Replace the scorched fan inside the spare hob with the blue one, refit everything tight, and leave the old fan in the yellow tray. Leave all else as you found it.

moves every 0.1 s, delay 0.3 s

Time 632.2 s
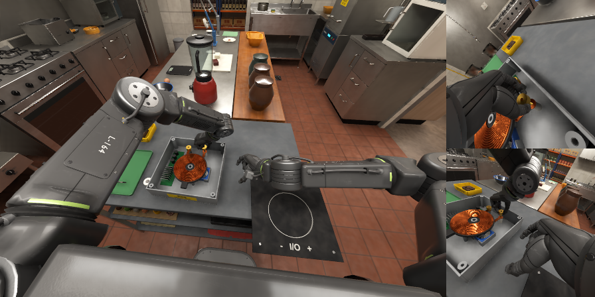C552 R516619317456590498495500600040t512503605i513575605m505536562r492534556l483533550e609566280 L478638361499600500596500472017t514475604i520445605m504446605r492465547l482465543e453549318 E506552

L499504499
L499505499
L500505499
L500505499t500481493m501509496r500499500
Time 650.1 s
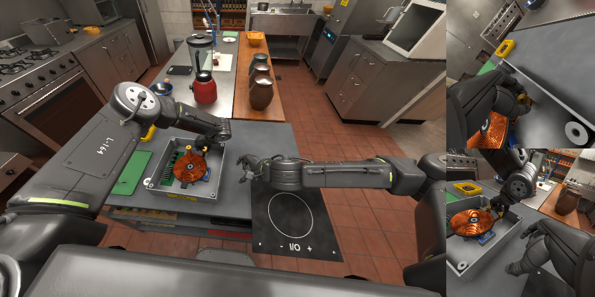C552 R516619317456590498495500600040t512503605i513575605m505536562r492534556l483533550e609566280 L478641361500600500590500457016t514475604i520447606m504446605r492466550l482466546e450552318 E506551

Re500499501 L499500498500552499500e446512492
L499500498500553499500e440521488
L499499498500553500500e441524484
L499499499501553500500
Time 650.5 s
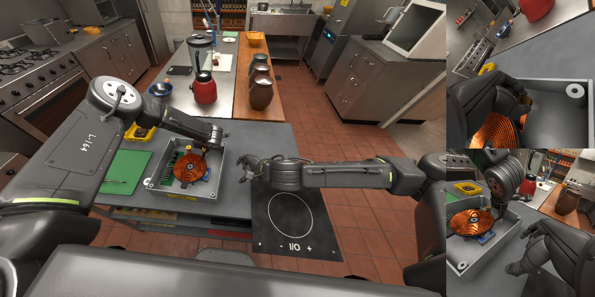C552 R516619317456590498495500600040t512503605i513575605m505536562r492534556l483533550e609566280 L478642362500600500557500418016t514476604i520447606m504446605r492466548l482466544e441549318 E506551

L499499499501552500500t499480493r499499499e458510484
L499499499501552499500
L499499499501552499500e475501489
L499500499500551499500e483497492
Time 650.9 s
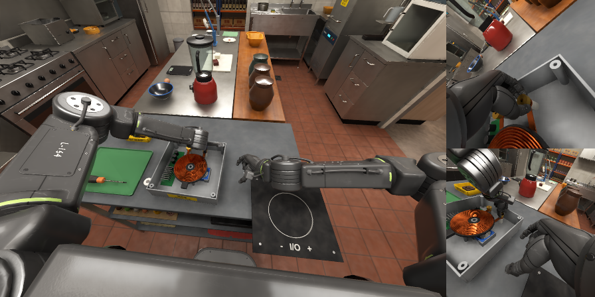C552 R516619317457590498495500600040t512503605i513575605m505536562r492534556l483533550e609566280 L479642361499600499503499400016t514476604i520447606m504446605r492465547l482465543e423555313 E506551

L499500499500547499500e495491498
Re499500500 L499500498500543499500e507483504
L499500500501536499500e509486505
L500499501501531499500
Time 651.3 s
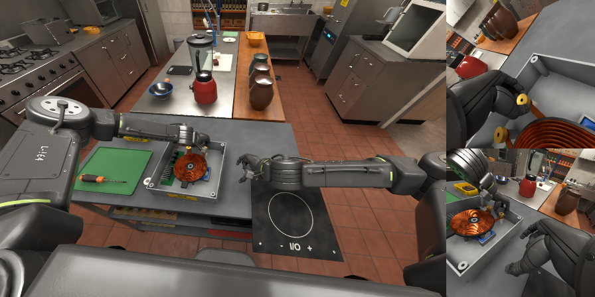C552 R516619317457590498495500600040t512503605i513575605m505536562r492534556l483533550e609566280 L479641361499600499449499414016t513475604i520447606m504446605r491464547l482465543e414555310 E506552

L500499501501528499500
L500499500501530500500e486543489
L499499500500537499500
L499499500500544499500
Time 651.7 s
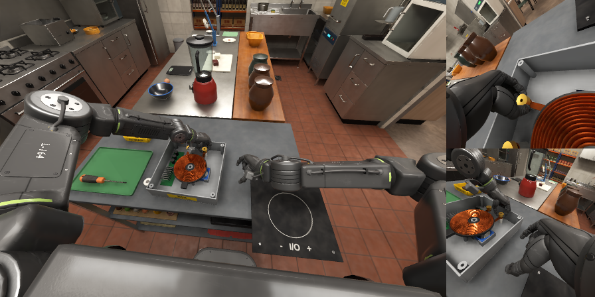C552 R516620317456590498495500600040t512503605i513575605m505536562r492534556l483533550e609566280 L478642361499600500419499441016t513476604i520447605m504446605r491464547l482465543e414552310 E506551

L499499500499548498500
L499499499499547498500e528524508
L500499499499542498500t498479492m501509496r500499500
L500499499500534498500
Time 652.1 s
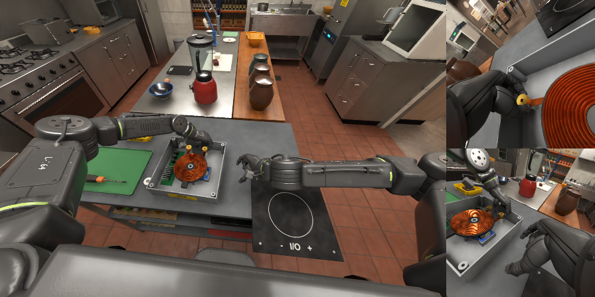C552 R516619318457590498495500600040t512503605i513575605m505536562r492534556l483533550e609566280 L479641362498600500402498478016t513476604i520447605m504446605r491464547l482465543e412564308 E506552

L500499499500521499500
Lt499486496i499507498m500506498
L500499499500504500500t500497499i500502499m499502499
Lt501501500i500499500m499500500
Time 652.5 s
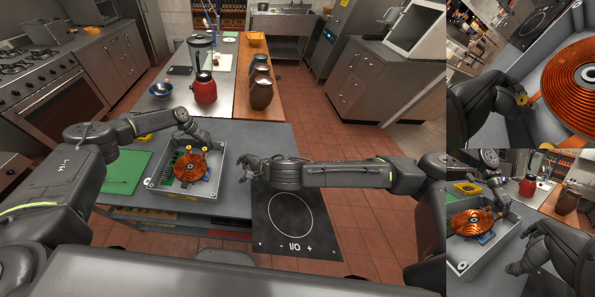C552 R516619317457590498495500600040t512503605i513575605m505536562r492534556l483533550e609566280 L478642361500600500402500522016t513476604i520447605m506446605r491464547l482465543e420571310 E506551

Lt501502500i499499500m499499500
Lt500502500i499498500m500498500
L500499499t500502500i500497500m500498500
Lt500506500i500492500m500494500r500501502l500500501
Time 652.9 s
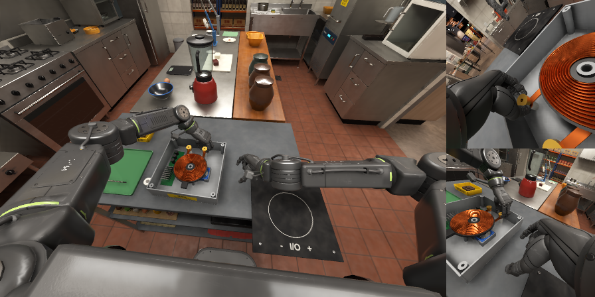C552 R516619317457590498495500600040t512503605i513575605m505536562r492534556l483533550e609566280 L478642361500600500404500528020t513478604i520446606m505445605r491464547l482465543e422572310 E506552

Lt500507500i500491500m500493500r500501503l501502502
Lt500505500i500493500r500503504l500501504
Li500497500r500501505l500501503
hold
L500499499r500500503l500500501
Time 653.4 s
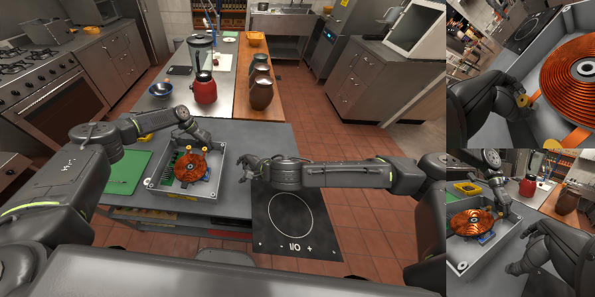C552 R516619317457590498495500600040t512503605i513575605m505536562r492534556l483533550e609566280 L478642361500600500404500528031t513483604i520439606m505439605r491465548l482466544e422572310 E506551

L500497499500497500500l501500501
L500492499500488500500r500500502l501500501
L500487499500474500500l501500501
L499483499500457501500l500500501e465477489
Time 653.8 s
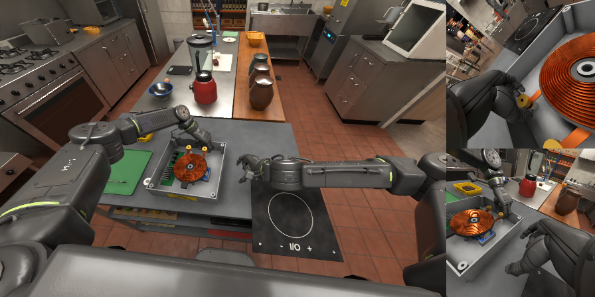C552 R516619317457590498495500600040t512503605i513575605m505536562r492534556l483533550e609566280 L478642361500600500404500528036t513485604i520436606m505436605r491466553l481467547e422572310 E506552

L499483498500446500500r500500501l500500501e465466490
L500485498501446499500l500500501
L501489497500451498500l500500501
L502492497500456498500e498464502
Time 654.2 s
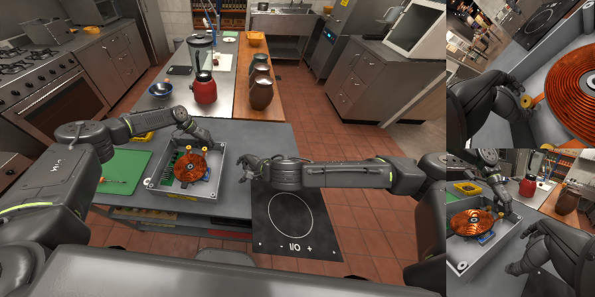C552 R516619317456590498495500600040t512503605i513575605m505536562r492534556l483533550e609566280 L478639362499600500400499505036t513485604i520436606m505436605r491466555l482467548e416568308 E506552

Re501499500 L502495497500457498500e498480500
L502497497500456498500l501500501
L501497498501454498500
L501497500502447499500
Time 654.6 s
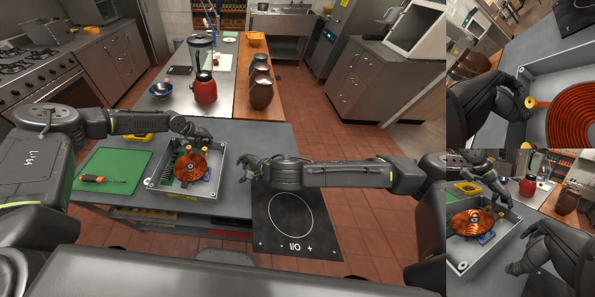C552 R516619317457590498495500600040t512503605i513575605m505536562r492534556l483533550e609566280 L478635362498600500413498450036t513485604i520436606m505436605r491466556l482467549e410555308 E506552

L500497502502439499500e513524505
L500497502502433499500
L501497502502430500500e536516516
L501500500502429500500e549502522
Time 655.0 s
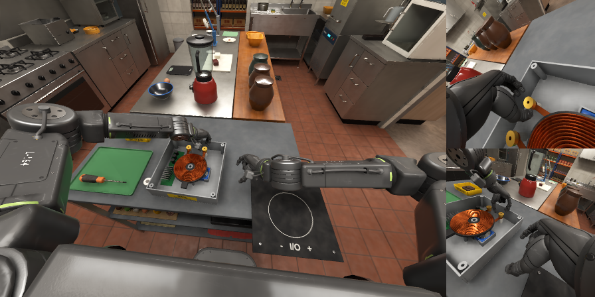C552 R516619317457590498495500600040t512503605i513575605m505536562r492534556l483533550e609566280 L478635361499600498448498415036t513485604i520436606m505436605r491466556l482467550e408557307 E506551

L501503499501428501500e565483527
L500508499501429502500e577469526
L499511499501429503500e587467521
L498512500501436503500e578478512
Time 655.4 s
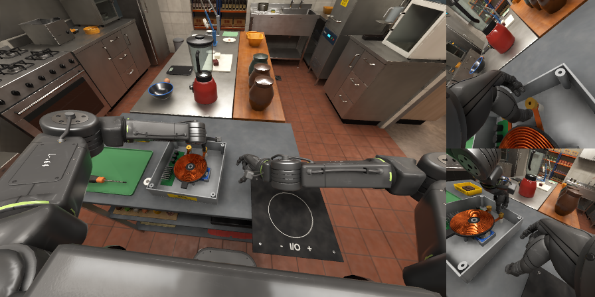C552 R516619317457590498495500600040t512503605i513575605m505536562r492534556l483533550e609566280 L479635361501600498519498402036t513485604i520436606m505436605r491466556l482467550e417563310 E506551

L499512501501446502500e566491505
L500509501501463501500e545501501
L500505500e526503500
L500502499500491500500
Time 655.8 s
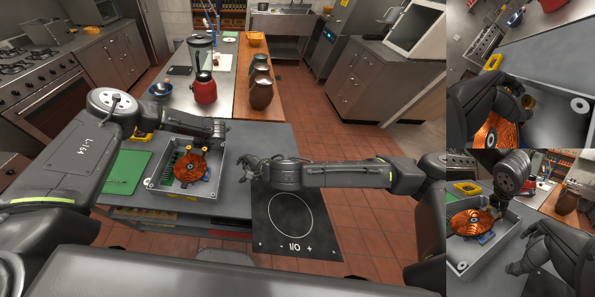C552 R516619317457590498495500600040t512503605i513575605m505536562r492534556l483533550e609566280 L478639361501600499582499442036t513485604i520436606m505436605r491466556l482467550e441554317 E506552

hold
L499500499500499500500
hold
Lt500499500i500502500m500501500
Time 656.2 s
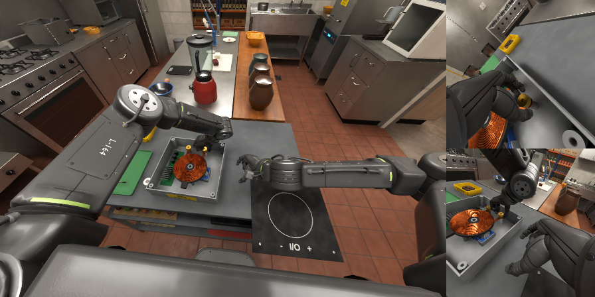C552 R516619317456590498495500600040t512503605i513575605m505536562r492534556l483533550e609566280 L478641361500600500596500471036t513485604i520436606m505436605r491466556l482467550e451554318 E506551

L500499499t500494500i500508500m500507500
Lt500489500i500512500m500511500
Lt500495499i500503499m500502499r500500499
Lt499501500i500502500m500501500r500501500
Lt499500500i500503499m500502499
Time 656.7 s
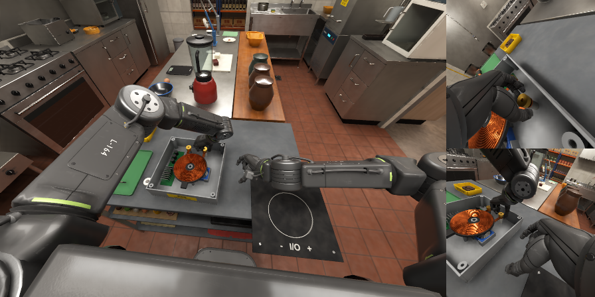C552 R516619317456590498495500600040t512503605i513575605m505536562r492534556l483533550e609566280 L478642361500600500596500472033t513484604i520438606m505438605r491466556l482467550e452554318 E506551

Lt500492499i499508499m500506499r500500499l500500499
Lt501485496i499510497m500509497r500500497l500500498
Lt502481494i498511497m500510497
Li498511497l501500498
